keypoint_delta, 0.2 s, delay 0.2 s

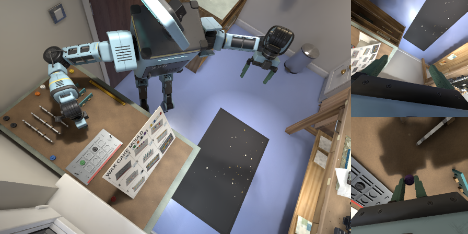R -339 1075 386, 0 100 0, -54 0 84, 24. L 515 695 543, -6 94 -33, 98 0 -20, 110. Base. Camera 1974, 16 90 40, 98 -18 0

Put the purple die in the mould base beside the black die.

R572499435493499507508499493 L500500500
